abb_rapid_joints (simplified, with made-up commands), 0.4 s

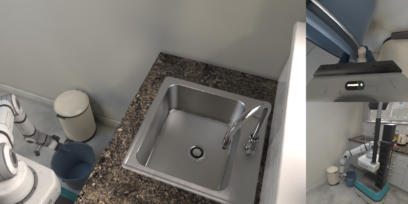R joints -46 105 65 114 -46 -54, 466 205 204, 34 -59 -73, 39 80 -46, 43. Torso joints 300. Camera -119 -634 1673, 58 27 -77, 41 -91 -1
MoveAbsJ [-45.6,105.4,65.5,114.2,-46.2,-54.4], v10, fine, tool0;
g_MoveTo 42.7;
Set_torso [300.0];

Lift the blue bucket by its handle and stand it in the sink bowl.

MoveAbsJ [-44.6,95.1,82.9,103.7,-42.2,-41.3], v200, fine, tool0;
g_MoveTo 0.0;
